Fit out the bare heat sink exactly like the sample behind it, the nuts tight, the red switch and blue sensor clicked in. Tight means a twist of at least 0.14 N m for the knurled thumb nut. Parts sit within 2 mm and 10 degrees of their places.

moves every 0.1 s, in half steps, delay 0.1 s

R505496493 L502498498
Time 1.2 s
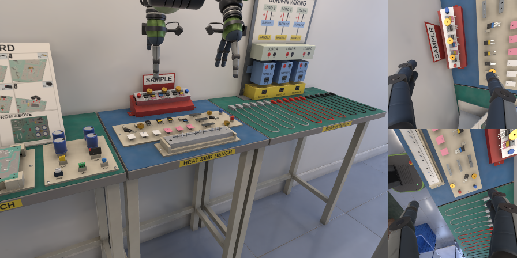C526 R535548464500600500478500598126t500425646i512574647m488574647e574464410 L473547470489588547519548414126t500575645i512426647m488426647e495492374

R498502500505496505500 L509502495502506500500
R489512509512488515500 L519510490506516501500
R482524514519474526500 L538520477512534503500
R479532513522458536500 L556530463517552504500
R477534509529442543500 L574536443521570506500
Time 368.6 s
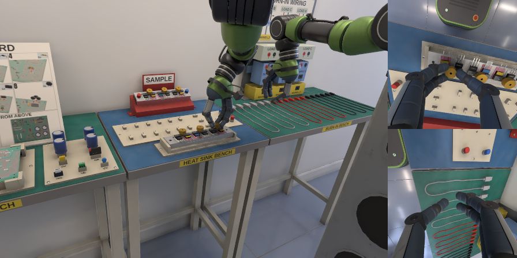C526 R580572469487594532447467578014t500484646i512515647m488514646e613504387 L528587437501600500408501460013t500515645i512485646m488485646e524498367

L500498500502636502500
L500498500502636502500
L502498500502638500500
L502498498502638500500
L502500498502638498500
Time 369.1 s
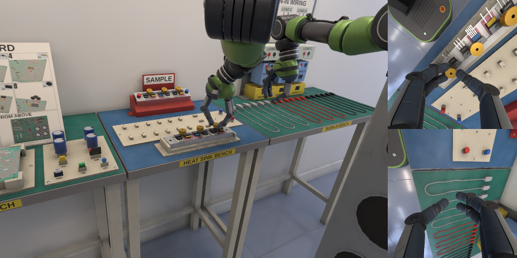C526 R580572469487594532447467578014t500484646i512515647m488514646e613504387 L528587438500600498418501558013t500515645i512486646m488485646e520503350

L502500498504630498500
L502498498504618498500
L502498498504604498500
L500498498504572498500
L500498498
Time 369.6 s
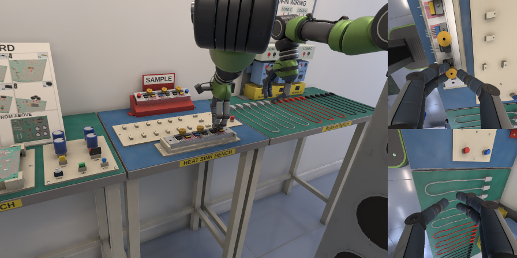C526 R580572469487594532447467578014t500484646i512515647m488514646e613504387 L528587438499600499489501599013t500516645i512486646m488486646e517504340

hold
hold
hold
L500498498502494498500t500497499i500501500
L500498498500484498500t500499500m500501500
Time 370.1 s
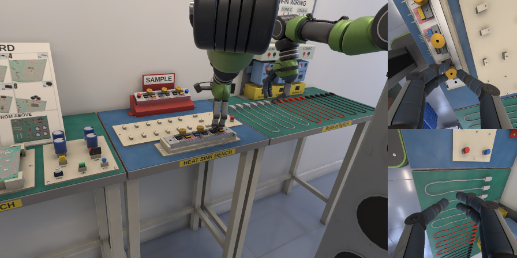C526 R580572469487594532447467578014t500484646i512515647m488514646e613504387 L528587438499600500494500600013t500516645i512486646m488485646e516504340

L500498496500456498500t500501500i500499500m500499500
L500500496500426498500t500502500i500498500m500498500
L500500496502398498500t500503500i500496500m500496500
L498498498502380500500t500503500i500496500m500496500
L498498500500370502500
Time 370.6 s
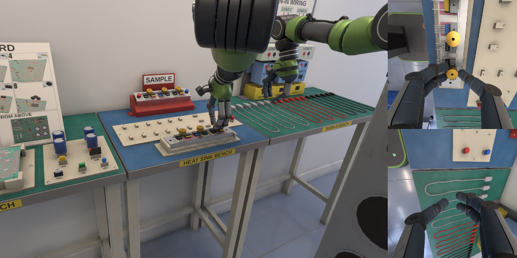C526 R580572469487594532447467578014t500484646i512515647m488514646e612504387 L528587437501600499443501582020t500520646i512483646m488482646e518504344

L500496500500364502500t500502500i500498500
L500496500500364502500i500498500
L500498498500362502500
L502498496498362500500
L502498496498362500500
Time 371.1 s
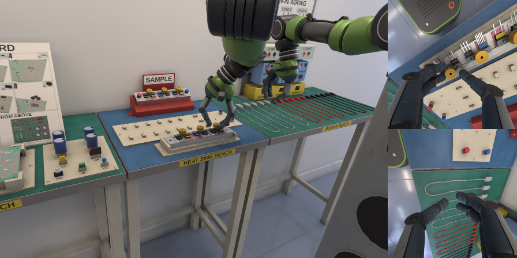C526 R580572469487594532447467578014t500484646i512515647m488514646e612504387 L528587438500600501400500494024t500521646i512481646m488481646e523500361

L502498496498364498500
L502498496498364498500m500499500
L502496496498384498500
L502496496498426498500
hold
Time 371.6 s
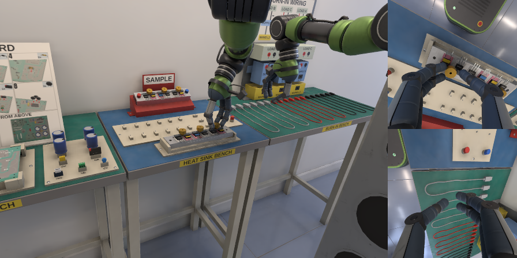C526 R580572469487594532447467578014t500484646i512515647m488514646e613504387 L528587437499600501443500418024t500521646i512481646m488480646e523495374

hold
hold
hold
L500500498500500500500t500494499i500504500m500505500
hold
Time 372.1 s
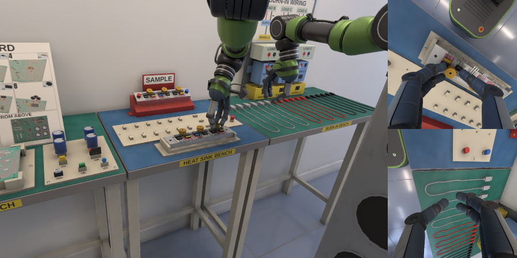C526 R580572469487594532447467578014t500484646i512515647m488514646e613504387 L528587437500600500446500416023t500521646i512481646m488480646e523495375

Lt500494499
L500498498t500495500i500504500m500505500
Lt500496500i500499500m500505500
Lt500501500i500501500m500501500
Lt500497499i500503499m500502499
hold
L500498498500504500500m500503499
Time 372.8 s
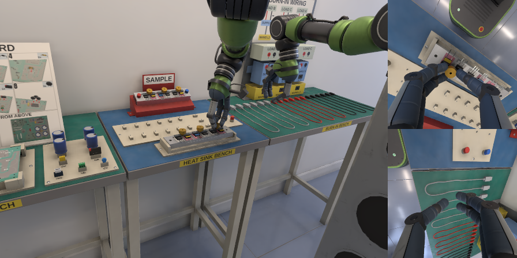C526 R580572469487594532447467578014t500484646i512515647m488514646e613504387 L528587437500600500446500416013t500515645i512484646m488484647e523495375

L500498498500520500500
L500498498500544500500
L500500498500578500500m500503499
L498500498500606500500
L498500500500624500500
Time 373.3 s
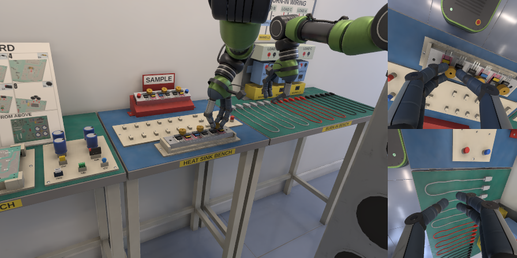C526 R580572469487594532447467578014t500484646i512515647m488514646e613504387 L528587437500600500418500443013t500515645i512485646m488485647e524497370

L498498500502630500500t500496499m500503499
L500498498502630500500t500496498i500503499
L500498498502630500500
L502500500502630502500
L502500498502630502500
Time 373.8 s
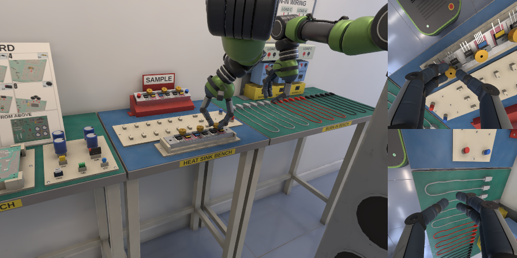C526 R580572469487594532447467578014t500484646i512515647m488514646e613504387 L528587438501600499407501536012t500515645i512485646m488485647e521502354

L502498498502630500500
L502498498502628500500
L502498498502620500500
L502500498504610500500
L500500498504584498500
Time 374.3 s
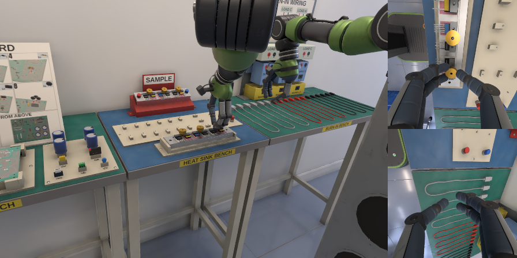C526 R580572469487594532447467578014t500484646i512515647m488514646e613504387 L529587438499600499472501596012t500515645i512486646m488486646e517504341

L500498498504550498500
hold
hold
hold
Li500501500
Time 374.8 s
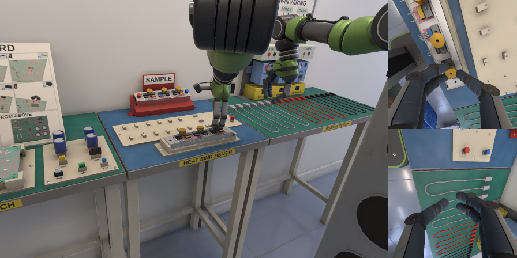C526 R580572469487594532447467578014t500484646i512515647m488514646e613504387 L529587438500600500494500600012t500515645i512486646m488486646e516504339

L500498496500498500500t500497499m500501499
L500500498500494500500t500499500i500501500m500501500
L500500496500478500500t500501500i500499500m500499500
L500500496500448500500t500503500i500497500m500497500
L498500496500420500500t500504500i500495500m500496500
L498500498500398500500i500497500m500496500
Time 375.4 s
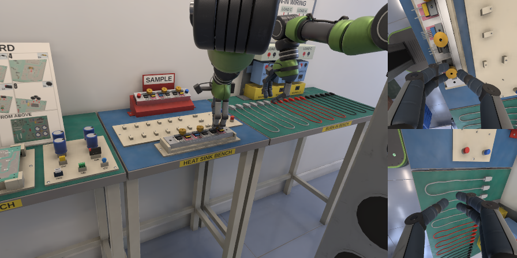C526 R580572469487594532447467578014t500484646i512515647m488514646e613504387 L528587438500600500476500597017t500518646i512484646m488484646e517504341

L498498498500384500500i500498500
L500498500500376502500
L500498498500372502500t500501500i500499500m500499500
L500498498500372502500i500499500m500499500
L500498496500372500500i500499500
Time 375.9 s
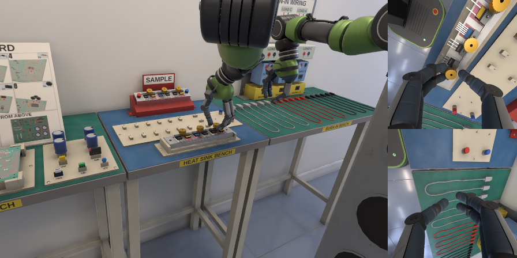C526 R580572469487594532447467578014t500484646i512515647m488514646e612504387 L528588438500600500410500543022t500520645i512481646m488481647e521502353

L502498496498372500500
L502498496498372500500i500499500
L502498496498372500500
L502498496498372498500
L502498496498370498500
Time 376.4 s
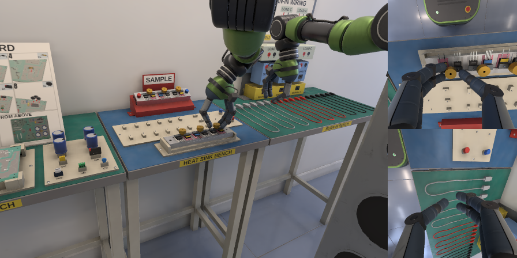C526 R580572469487594532447467578014t500484646i512515647m488514646e613504387 L528588437500600501413500451023t500521645i512480646m488480647e524497370

L504496496498372498500
L502496496498372498500
L502498498498372498500
L502498498500372498500
L502498498500372498500
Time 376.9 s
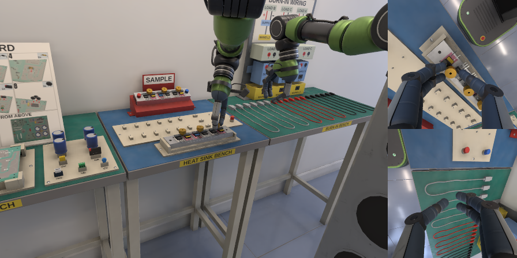C526 R580572469487594532447467578014t500484646i512515647m488514646e613504387 L529587437499600500491500400023t500521645i512480646m488480647e520494377

L502498496500372498500
L502498498500374498500
L502498498500406498500
hold
hold
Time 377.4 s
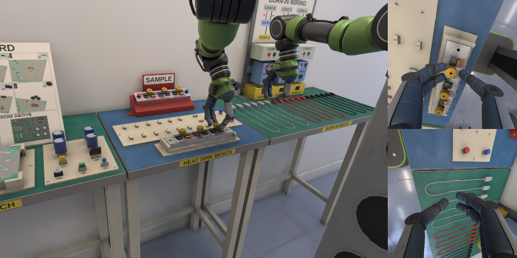C526 R580572469487594532447467578014t500484646i512515647m488514646e613504387 L529587437500600500570500429024t500521645i512480646m488480647e516497370

L498500498500496500500
L500500498
hold
hold
L500498500
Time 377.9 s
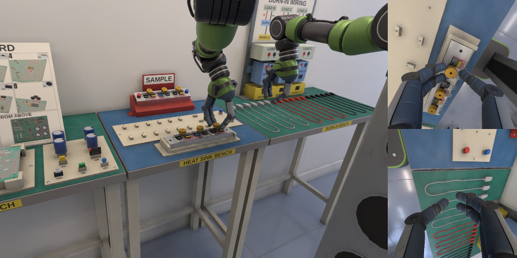C526 R580572469487594532447467578014t500484646i512515647m488514646e613504387 L529587437500600499573500431024t500521645i512480646m488480647e516497370

hold
L498498502
hold
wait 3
Lt500495500i500504500m500505500
hold
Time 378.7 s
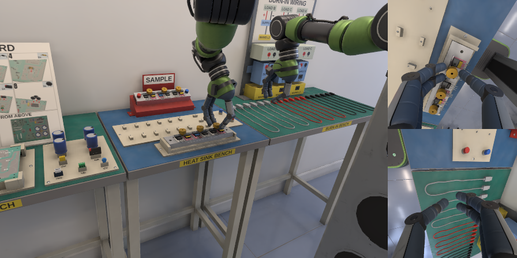C526 R580572469487594532447467578014t500484646i512515647m488514646e613504387 L529587438500600499573500431023t500521645i512480646m488480647e516497371

Lt500495500i500504500m500505500
Lt500499500i500504500m500505500
Li500504500m500505500
Li500504500m500502500
Li500505500m500500499
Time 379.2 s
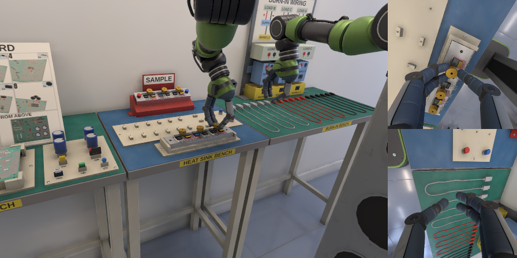C526 R580572469487594532447467578014t500484646i512515647m488514646e613504387 L529587438500600499573500431014t500518646i512487647m488486647e516497371

Li500502500
Lt500489496i500506498m500509497
Lt500482492i500512495m500515495
L502500498502504500500t500481491i500513494m500516494
L500498498502512500500i500513494
L500498498500526500500i500513494
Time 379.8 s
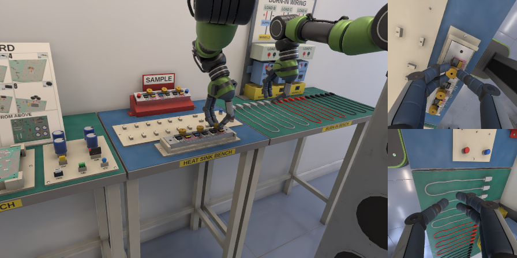C526 R580572469487594532447467578014t500484646i512515647m488514646e613504387 L529587438500600500571500430010t500515645i512488646m488488646e516497371

L500498498500544500500
L500498498500558500500
L500498496500566500500
L500498496500568500500
L500498496500566500500t500482492i500514494m500515494
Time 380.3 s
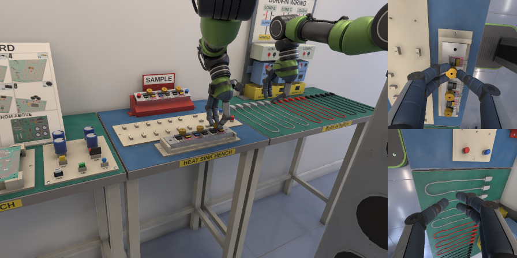C526 R580572469487594532447467578014t500484646i512515647m488514646e613504387 L529587438500600500537500407010t500515644i512488646m488488646e518495375

L500498496498566500500t500483493i500513494
L498498496498566500500
L498498498500568500500
L498498496500568500500
L498498496500566502500
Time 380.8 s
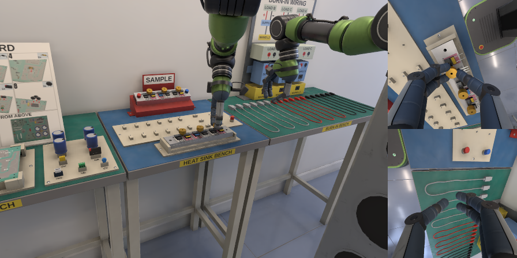C526 R580572469487594532447467578014t500484646i512515647m488514646e613504387 L529587437501600500487500401010t500515645i512488646m488488646e521494378

L498498496500566502500
L498500498500566502500
L498500498500568500500
L498498498500568500500t500481491i500516493m500516493
L498498498500566500500t500478489i500518491m500518492
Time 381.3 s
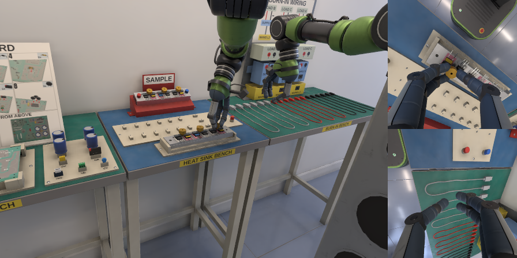C526 R580572469487594532447467578014t500484646i512515647m488514646e613504387 L528588437500600500441500419010t500515645i512488646m488488646e524495375

L498498498500566500500t500476488i500520490m500520491
L498500498500566500500
L498498498500568502500
L498498498500568502500
L498498498500568502500
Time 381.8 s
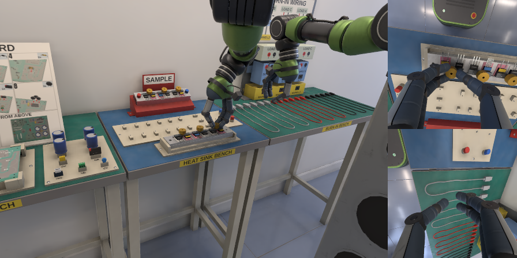C526 R580572469487594532447467578014t500484646i512515647m488514646e613504387 L528588438500600500409500458009t500514644i512488646m488488646e524497368

L498498498502566500500
L498498498502566500500
L498500498502568500500
L498500498500556500500
L498498498500534500500
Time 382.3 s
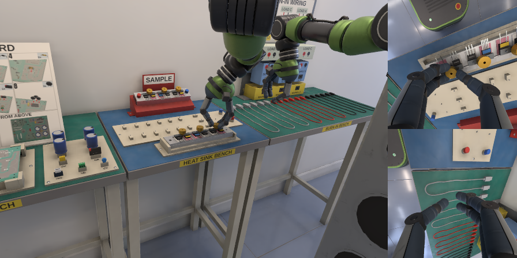C526 R580572469487594532447467578014t500484646i512515647m488514646e613504387 L528588438500600500400500505009t500514644i512487646m488488646e523501360

hold
hold
hold
L498500498500514500500
L498500498500530500500
L498500498500540500500
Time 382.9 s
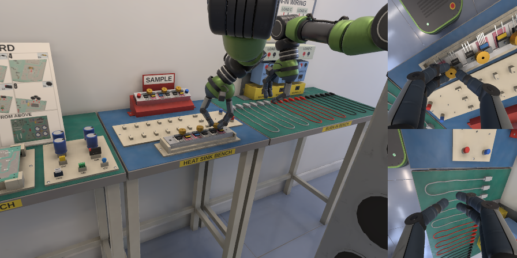C526 R580572469487594532447467578014t500484646i512515647m488514646e613504387 L528588438500600500401500515009t500514644i512487646m488488646e522501357

L498498498502540500500
L498498498502530500500
hold
hold
Lt500478489i500522489
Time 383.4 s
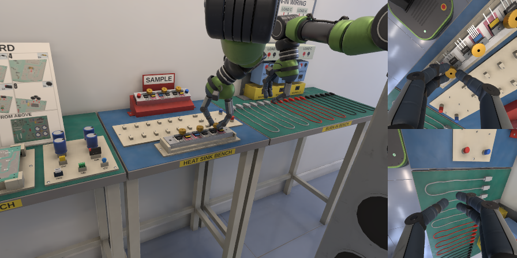C526 R580572469487594532447467578014t500484646i512515647m488514646e613504387 L528588438500600500407500537009t500514644i512487646m488488646e521502354

hold
L498500498500502500500
L498500498500514500500
L498500498500528500500
L498498498500540500500
L498498498500540500500
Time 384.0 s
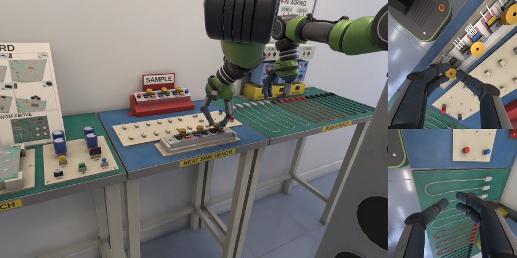C526 R580572469487594532447467578014t500484646i512515647m488514646e613504387 L528588438500600500411500546009t500514644i512487646m488488646e521503352

L498500498502530500500
hold
hold
L498498498500502500500
hold
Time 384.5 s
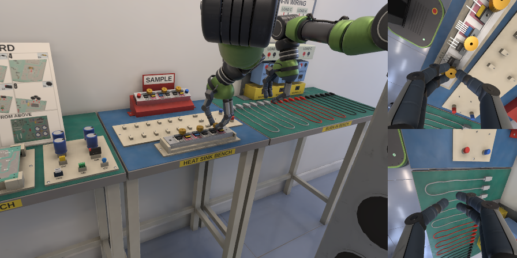C526 R580572469487594532447467578014t500484646i512515647m488514646e612504387 L528588438500600500420500559009t500514644i512487646m488488646e520503349

hold
L498500498500514500500
L498500498500530500500
L498500498500540500500
L498498498502542500500
L498498498502530500500
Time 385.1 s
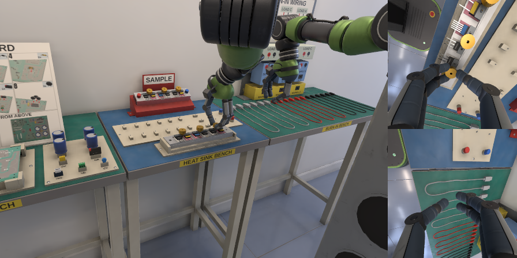C526 R580572469487594532447467578014t500484646i512515647m488514646e612504387 L528588438500600500430500572009t500514644i512487646m488488646e519503347

hold
hold
hold
L498500498500516500500
L498500498500530500500
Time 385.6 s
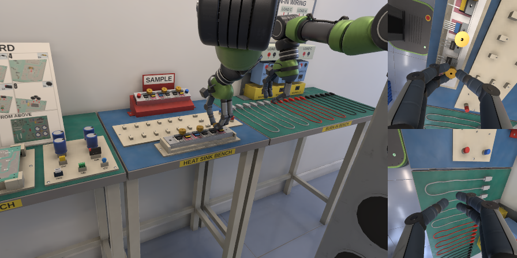C526 R580572469487594532447467578014t500484646i512515647m488514646e612504387 L528588438500600500438500578009t500514644i512487646m488488646e518504345

L498498498500542500500
L498498498500542500500
L496500496500530500500t500478490i500525488m500518492
hold
Li500526487m500515493
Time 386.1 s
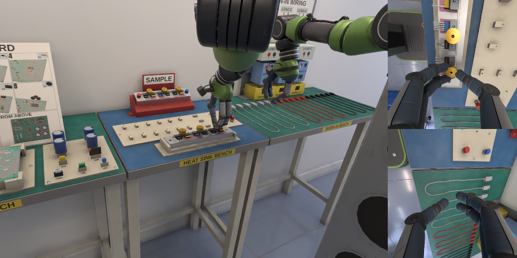C526 R580572469487594532447467578014t500484646i512515647m488514646e613504387 L529588439500600500459500591008t500514644i512485646m488492646e517504343

hold
hold
R496498498500502500500t500495500i500504500m500505501 L494498497t500489496i500514495m500507497
R494500499498504500500 Lt500501500i500501500m500501500
R490500501498508502500i500504500m500504500 Lt500502500i500499500m500499500
R488502503496512502500m500502500 L493498495t500503500i500498500m500498500
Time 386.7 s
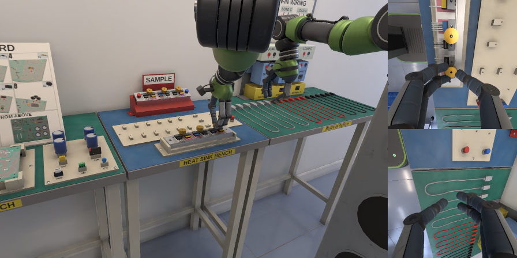C526 R580572469487594531448467579021t500480646i512518647m488518647e612504388 L529587439500600500460500592011t500515645i512483647m488490646e517504343

R485504506494518503500 L493496495t500503499i500498499m500497499
R479506509493524505500 L495494495t500506500i500495499m500490499
R467510512491536511500 L495490495i500495499m500488499
R458514517490550515500 L495486495t500504501i500496500m500489500
R447518526481564512500 L495480495i500499500m500494500
